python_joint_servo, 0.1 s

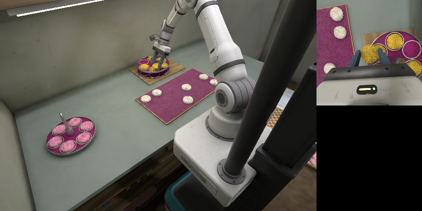R joints 17 45 86 28 60 56, 647 -80 911, 0 42 -91, 100 1 0, 52. Torso joints 500. Base. Camera -183 499 1469, 61 -42 -67, -60 -80 -4
arm.servo_j([0.290, 0.778, 1.509, 0.490, 1.043, 0.984])
arm.gripper.move(0.052)
torso.move(0.500)
base.move(0.000, 0.000, 0.000)

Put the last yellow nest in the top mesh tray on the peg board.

arm.servo_j([0.242, 0.851, 1.344, 0.509, 1.050, 1.191])
arm.gripper.move(0.050)
